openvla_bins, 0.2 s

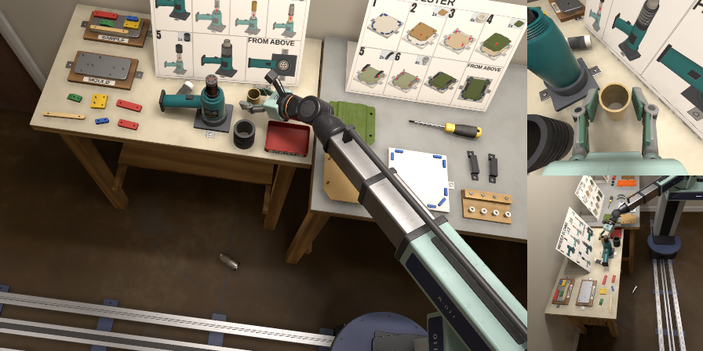R -34 -218 1198, -71 -27 65, 60 -72 35, 52. Base. Camera 1860, 7 -39 -92

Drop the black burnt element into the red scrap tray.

133 129 123 128 128 128 138 128 128 128
